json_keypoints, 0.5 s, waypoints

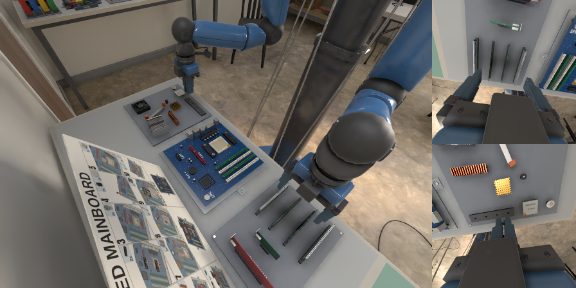R 337 -312 69, 0 0 -100, 1 -100 0, 8. L 399 262 126, 0 0 -100, 0 -100 0, 94. Base. Camera 675 271 556, -40 -47 -78, -78 62 3
{"right": {"points": [336.9, -312.0, 188.8, 337.3, -298.5, 68.8, 337.5, -326.2, 68.9]}, "left": {"points": [399.1, 261.6, 246.2, 399.0, 204.7, 126.1, 399.0, 318.7, 126.2]}, "base": [0.0, 0.0, 0.000]}

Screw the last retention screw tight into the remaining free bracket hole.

{"right": {"points": [339.1, -225.2, 198.3, 332.7, -216.8, 78.3, 344.3, -233.5, 78.3]}, "base": [-0.1, 0.0, 0.000]}
